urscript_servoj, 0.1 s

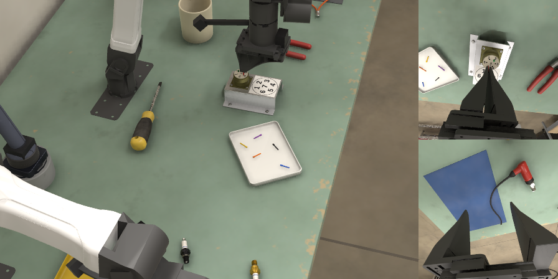R joints 0 24 76 80 89 3, 398 -293 917, 1 2 -100, 5 100 2, 75. L joints -12 12 100 69 90 -10, 332 365 884, -1 0 -100, -4 100 0, 2. Camera 739 -694 1880, -29 62 -73, 93 37 -6
servoj([0.0065, 0.4248, 1.3224, 1.3892, 1.5554, 0.0580]) # right
rq_move(0) # right
servoj([-0.2119, 0.2087, 1.7406, 1.1998, 1.5674, -0.1693]) # left
rq_move(247) # left

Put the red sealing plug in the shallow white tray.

servoj([-0.2119, 0.2086, 1.6919, 1.2421, 1.5674, -0.1693]) # left
rq_move(255) # left
